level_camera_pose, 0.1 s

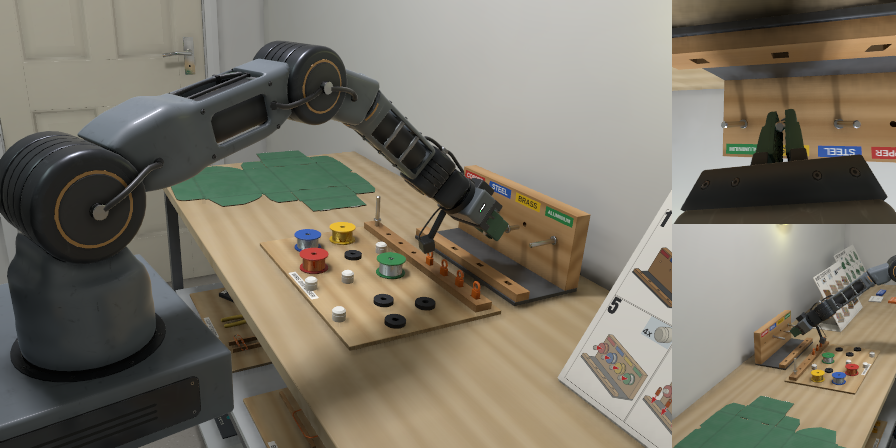R 298 418 1054, 73 64 24, -42 14 90, 8. Base. Camera 1314, 1 37 93, 100 -2 0
R574605513573564524458514590008 B500500500

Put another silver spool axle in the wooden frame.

R576604514573563525459513590000
